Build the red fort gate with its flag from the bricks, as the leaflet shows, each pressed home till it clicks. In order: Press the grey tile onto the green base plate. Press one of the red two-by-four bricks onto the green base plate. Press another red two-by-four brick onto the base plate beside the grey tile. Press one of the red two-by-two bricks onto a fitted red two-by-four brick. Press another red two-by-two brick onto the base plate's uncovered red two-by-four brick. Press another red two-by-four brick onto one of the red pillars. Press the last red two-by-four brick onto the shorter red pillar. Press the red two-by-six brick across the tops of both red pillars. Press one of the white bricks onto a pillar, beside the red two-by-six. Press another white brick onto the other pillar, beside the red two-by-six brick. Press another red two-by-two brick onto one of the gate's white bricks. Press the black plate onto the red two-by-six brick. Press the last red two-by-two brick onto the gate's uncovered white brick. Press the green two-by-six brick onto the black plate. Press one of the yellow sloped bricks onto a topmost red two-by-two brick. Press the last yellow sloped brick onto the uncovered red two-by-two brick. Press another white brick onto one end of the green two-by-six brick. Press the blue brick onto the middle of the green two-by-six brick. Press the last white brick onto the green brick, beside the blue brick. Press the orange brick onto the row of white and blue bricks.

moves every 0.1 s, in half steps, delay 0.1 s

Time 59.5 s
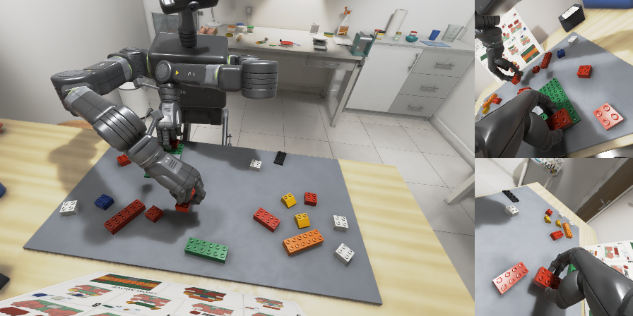C543 R472613337500600500598500479027t514525624i524567625m506567625r490543556l478541551e394573392 L445622401499600502498498600025t513474624i523434624m505433623r490457556l478458551e516560395

Rt501511497m500495498 L503538508490502497500
L503538510486500496500
Rt502513497m500494498 L503536508492500497500
Rt502517496i499492498m500492497 L501536504503502496500
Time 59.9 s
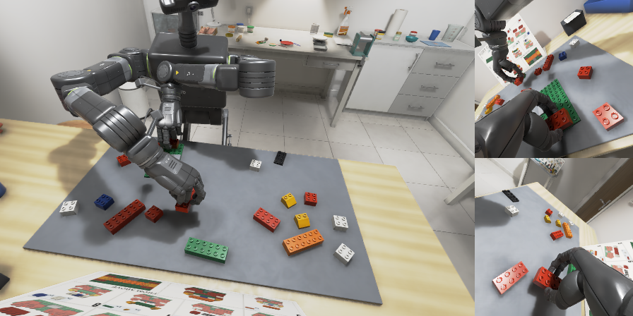C543 R472613336500600500598500479027t514525624i524567625m506567625r490543556l478541551e394573392 L445622401499600495498505600025t513473623i523433624m505433623r490457556l478458551e514559395

Rt502519495 L502536500512502498500
Ri499491498 L502536500514500498500e507518495
Rt502518495 L502536500512500498500
Rt502517496
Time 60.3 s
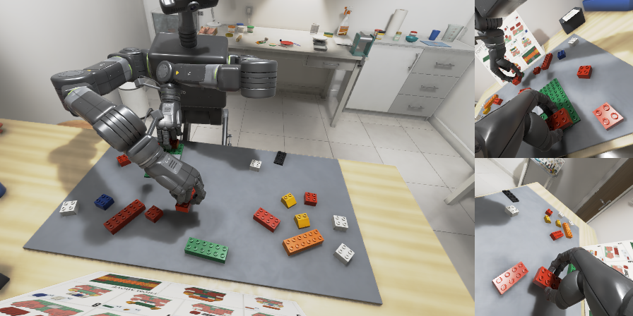C543 R472613336500600500598500479026t515525624i524567625m507567625r490543556l478541551e394573392 L445622401499600500498500600025t514473624i523434624m505433623r490457556l478458551e515559395

hold
hold
Rt502515496i499493498m499493498 L503524505500500498500t503477493i499510498m500509498
Rt502514497 L503512505t500499500i500501500m500501500
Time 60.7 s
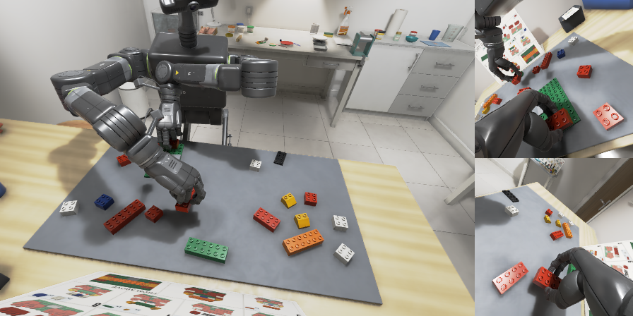C543 R472613336500600500598500479027t515525624i524567625m507567625r490543556l478541551e394573392 L445622401499600501498499600025t513474624i523434624m505433623r490457556l478458551e516559395

Rt501513497i499494498m500494498 L501504504500502498500t500501500i500499500m500499500
Rm500494498 L501500506500500498500t500501500i500499500m500499500
L501496506498500498500t500501500i500498500m500498500
L501492506498500500500t500501500i500498500m500498500
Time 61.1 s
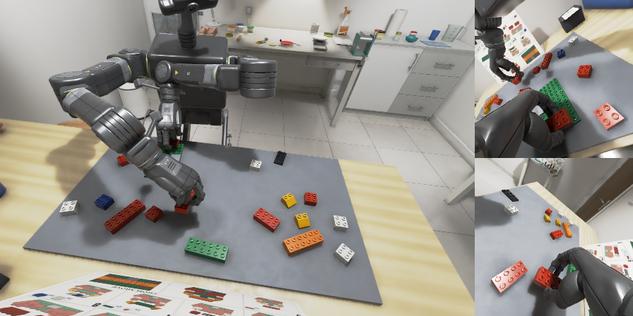C543 R472613336500600500598500479027t515525624i524567625m507567625r490543556l478541551e393573392 L445622401500600500498500600030t514477624i523432624m506432623r490457556l478458551e515559395

Rt501514497i499493499 L501482504t501508500i500491501m500491501r500502504l500502503
L500472502t501507500r500501504l500501503
L500466500t501504500i500495500m501495501r500502507l501502506
L500468500m501500501l500501503
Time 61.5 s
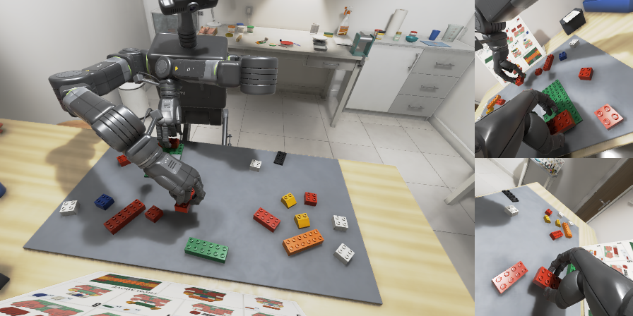C543 R472612336500600500598500479027t515525624i524567625m506567625r490543556l478541551e393573392 L445618402500600499499501600045t514483624i523424625m506423624r490458559l478459553e516557396

Rt501512497i499494498 L500478502i500501500r500499503
Rt501511497m500495498 Li500500501r500500502l500500502
Lr500500502
hold
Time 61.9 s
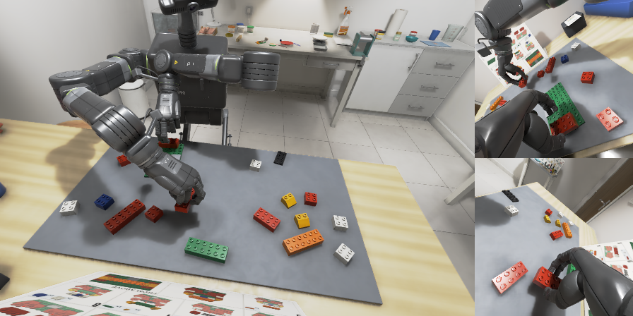C543 R472612336500600500598500479027t515525624i523567625m507567625r490543556l478541551e393573392 L445614402500600499499501600044t515483624i523424625m507424625r490459564l478460557e516554397

Rt501516496i499493498m499494498 Lr500501501l500500502
Rt501518496i499492498m499492498
Rt501519495i499491498m500492497
Rm500491497 L502502502
Rt502517496m500492497
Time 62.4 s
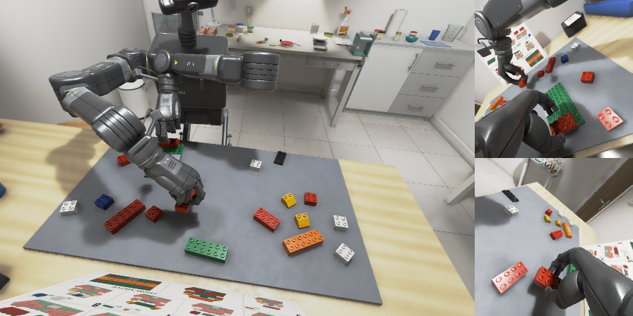C543 R472613336500600500598500479026t515526624i523567625m506567625r490543556l478541551e393573392 L445614402500600500499500600044t515483624i523423626m507424625r490460566l478460559e516554397

Rt502515496i499492498
Rt501514497m500493498
Rt501513497i499493498m500494498
hold
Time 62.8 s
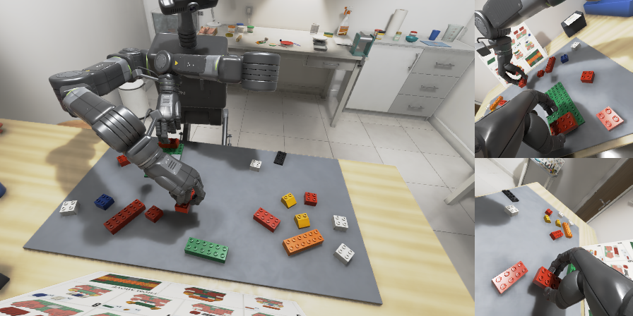C543 R472613336500600500598500479027t515525624i523567625m507567625r490543556l478541551e393573392 L445614402500600500499500600044t515483624i523423626m507424625r490460566l478460559e516555397

R500498502t501513497 Lt505498501i501496500m500499501
Ri500494498m499494498 Lt528485499i502478498m500487503r500501507l501501501
Lt548463487i502459490m500461500r498492533l500501514
Lt547444469i502447478m499442489r495451553l492478540
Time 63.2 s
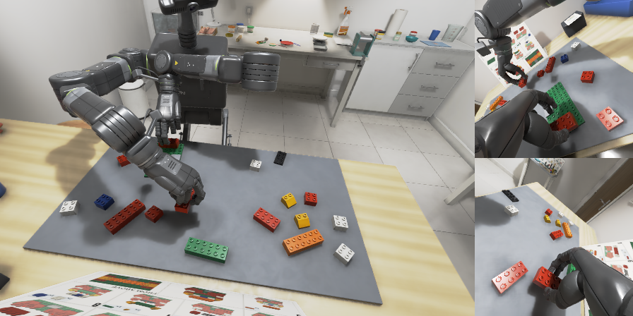C543 R472613336500600500598500479027t515525624i524567625m506567625r490543556l478541551e393573392 L445614402500600500499500600048t534475625i525408625m507415628r490461571l479461561e516555397

Lt519436457i501461478m498443476r492407530l482435536
Lt492449463m498465478r494411497l479424511
Lt485472479i500492493r498450480l488445487
Lt493492494i499500501m499497497r500486490l498480488
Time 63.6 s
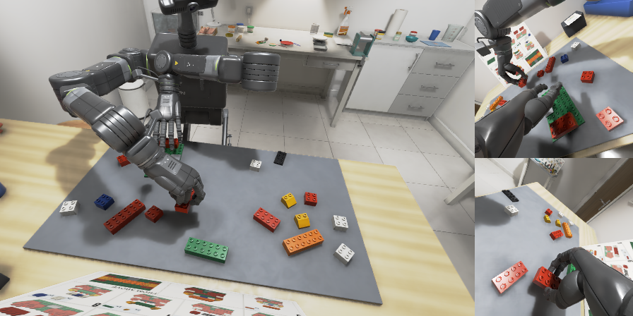C543 R472613336500600500598500479027t515525624i524567625m506567625r490543556l478541551e393573392 L445614402500600500499500600032t564403578i526361602m505350606r482367608l459392598e516555397

Lt497507506i493522518m499522515r501505504
Lt493521513i490555528m499568520r502543518l503520511
Lt482534511i493577520m501597487r506586498l511560508
Lt471542500i498565505m502575457r507583460l517574479
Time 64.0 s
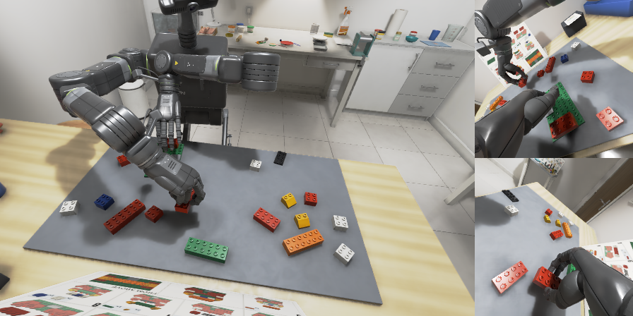C543 R472613336500600500598500479027t515525624i524567625m506567625r490543556l478541551e393573392 L445614402500600500499500600000t554413587i517399626m503400625r484392619l462396600e516555397

Lt473535493m502534454r504548451l512550459
Ll509517467
Li500505499l503502487
Lt496502497i500502499m500501498r500500494l501500494
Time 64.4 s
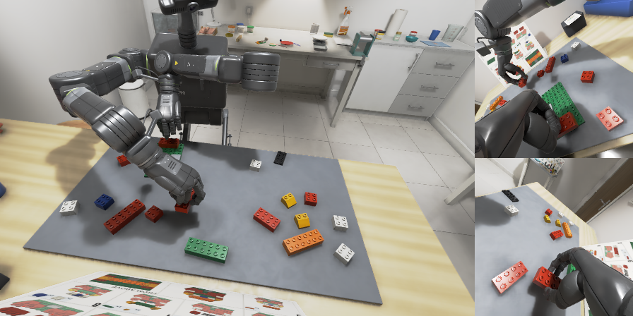C543 R472613336500600500598500479027t515525624i524567625m506567625r490543556l478541551e393573392 L445614402500600500499500600000t524454582i517449626m506456576r490460571l477461564e516555397

L504500503t497502498i500503499
Rt501514497i499493499m500493498 L514502502t499501499i500501500
L522504503t499500500i500499500
L524506503500498500500i500499500
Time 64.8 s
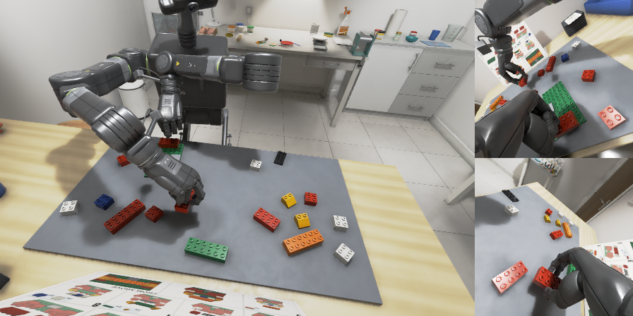C543 R472613336500600500598500479027t515525624i524567625m506567625r490543556l478541551e393573392 L447615402500600500499500600000t521456580i517453624m506456575r490460567l478461560e517555397

Rt501513497m500494498 L520504503
Rt501512497i499494498 L510502501i500501500
Rt501510497i499495498m500495498 Li500502500
Rt501510498i499495499 Li500501500
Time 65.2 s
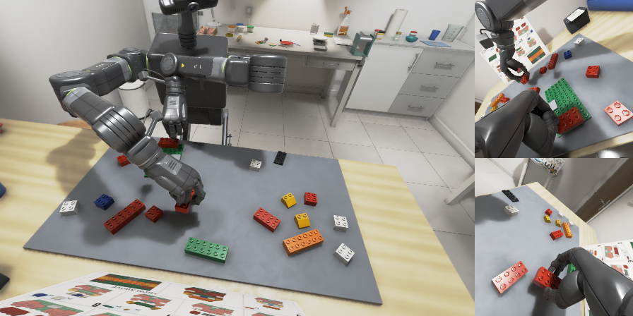C543 R472613336500600500598500479027t515525624i524567625m507567625r490543556l478541551e393573392 L450616402500600500498500600000t521456581i517452624m506456575r490460566l478461560e521556397

Rt501511498 Li500499500
Rt501516496i499492498m499493497
Rt501517496
Rt501516496m499493498 L500496502
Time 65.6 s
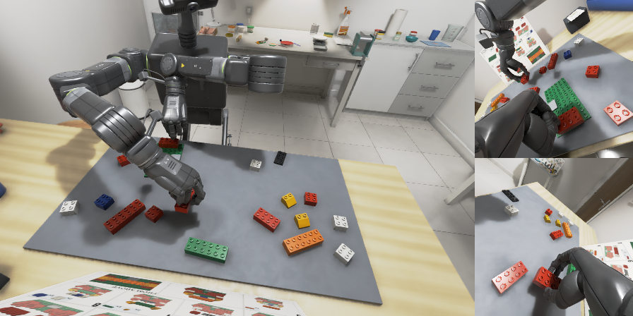C543 R472613336500600500598500479027t515525624i524567625m506567625r490543556l478541551e393573392 L450616402500600500498500600000t521456580i518454624m506457575r490460566l478461560e521556397

Rt501515496m500493498 Li500498501
hold
Rt502515497i499493498
Rt502514497
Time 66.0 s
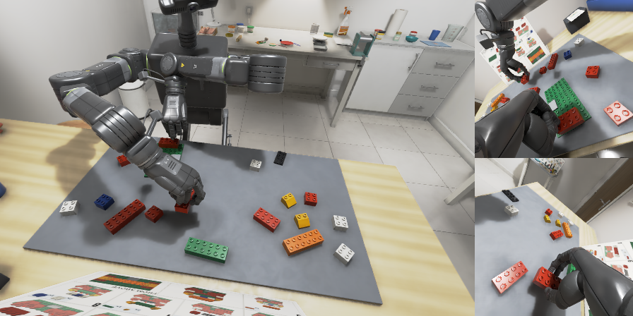C543 R472613336500600500598500479027t514525624i524566625m507567625r490543556l478541551e393573392 L450616402500600500498500600000t521456581i518452624m506456575r490460566l478461560e521556397

hold
Rt501513497m500494498
L500504502
Ri499494498 L500508502e500500500
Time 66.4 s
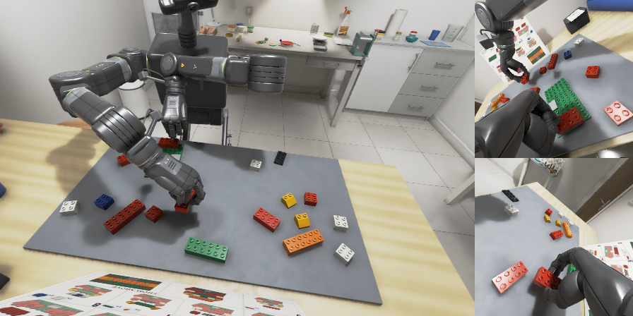C543 R472613336500600500598500479027t515525624i523566625m507567625r490543556l478541551e393573392 L450616402500600500498500600000t521456581i518452625m506457575r490460566l478461560e521556397

L502512502
L502512502
L499514504
Rt501515497i499493499 L499516504
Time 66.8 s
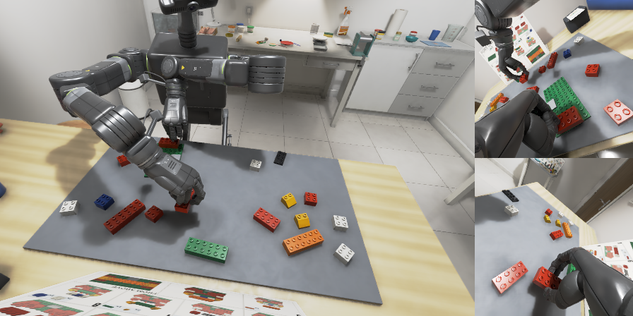C543 R472613336500600500598500479027t515525624i523567625m507567625r490543556l478541551e393573393 L450618402500600499498501600000t521456581i518453624m506457575r490460566l478461560e521556396

Rm499493498 L499524504502502498500i499499500
L499530504
Rt501513497m499494498 L499532506
Rt501511497i500494498m500495498 L499534508i499497501
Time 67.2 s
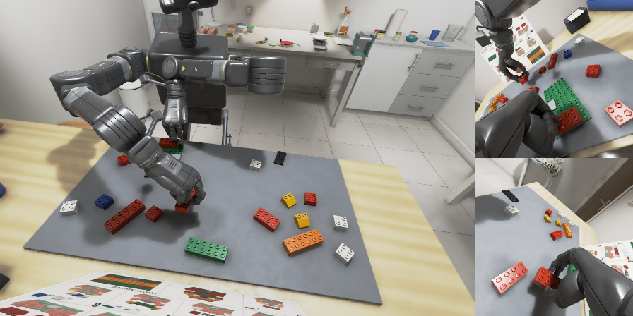C543 R472613336500600500598500479027t515525625i523567625m506567625r490543556l478541551e393573393 L450618401499600498498502600000t521456580i518456623m506457575r490460566l478461560e521557396

Rt501509498i500495499m500496499
Rt500508498i500496499
Rt500509498
Ri499495499 Li499495502
